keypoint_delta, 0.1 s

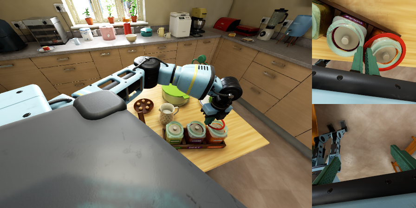R 503 269 -209, -15 97 -17, 74 0 -67, 110. L 265 444 301, -1 100 -1, 98 1 20, 7. Base. Head 42 46. Camera 620, 0 72 69, 100 0 0

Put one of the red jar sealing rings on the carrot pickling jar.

R500500500 L521500489493500498507500502 B500500500 E500500
